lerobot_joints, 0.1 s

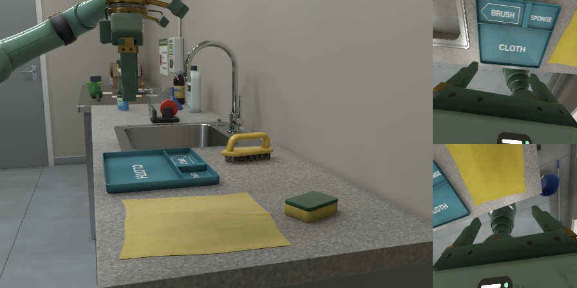R joints 133 31 -102 93 -100 117 -159, 474 -144 1166, 0 0 -100, 0 -100 0, 110. L joints 132 52 -97 97 163 -135 98, 462 285 1175, 0 0 -100, 0 -100 0, 110. Torso joints 299. Base. Camera 508 -884 1231, 15 97 -21, 99 -15 0
{"right_j1.pos": 133.4, "right_j2.pos": 31.2, "right_j3.pos": -101.7, "right_j4.pos": 93.1, "right_j5.pos": -99.9, "right_j6.pos": 117.4, "right_j7.pos": -159.3, "right_grip.pos": 100, "left_j1.pos": 132.0, "left_j2.pos": 51.8, "left_j3.pos": -97.1, "left_j4.pos": 97.4, "left_j5.pos": 163.2, "left_j6.pos": -134.6, "left_j7.pos": 97.7, "left_grip.pos": 100, "t1.pos": 299.0, "forward.pos": 0.0, "left.pos": 0.0, "turn_left.pos": 0.0}

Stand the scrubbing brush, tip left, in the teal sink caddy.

{"right_j1.pos": 133.3, "right_j2.pos": 31.2, "right_j3.pos": -101.8, "right_j4.pos": 93.0, "right_j5.pos": -99.9, "right_j6.pos": 117.4, "right_j7.pos": -159.3, "right_grip.pos": 100, "left_j1.pos": 131.9, "left_j2.pos": 51.8, "left_j3.pos": -97.1, "left_j4.pos": 97.3, "left_j5.pos": 163.2, "left_j6.pos": -134.6, "left_j7.pos": 97.7, "left_grip.pos": 100, "t1.pos": 299.0, "forward.pos": 22.0, "left.pos": -1.8, "turn_left.pos": 1.4}
